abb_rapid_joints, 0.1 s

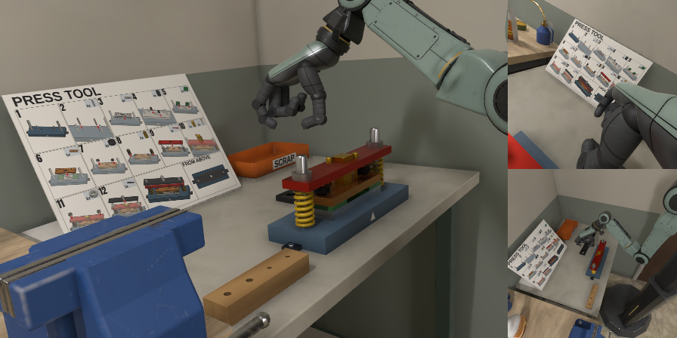R joints -31 -2 126 26 -93 -17, 366 311 159, -17 11 -98, 49 87 1, 31, tips 22 22 131, 22 91 132, 8 53 89, -13 49 80. Torso joints 752. Base. Camera -504 383 306, 97 0 -24, -2 -100 -8
MoveAbsJ [-31.0,-2.0,126.0,26.3,-93.4,-16.6], vmax, fine, tool0;
g_MoveTo 30.7;
Set_thumb [21.6,22.0,130.6];
Set_index [21.5,90.9,132.2];
Set_middle [7.8,52.6,89.5];
Set_ring [-13.4,48.7,79.5];
Set_torso [751.6];
Set_base [0.0,0.0,0.0];

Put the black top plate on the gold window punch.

MoveAbsJ [-33.7,-2.1,123.9,18.1,-88.5,-13.7], vmax, fine, tool0;
g_MoveTo 30.4;
Set_thumb [21.5,21.9,130.7];
Set_index [21.4,90.4,132.4];
Set_middle [7.8,52.7,89.7];
Set_ring [-13.5,49.2,78.8];
Set_base [0.2,0.0,0.0];
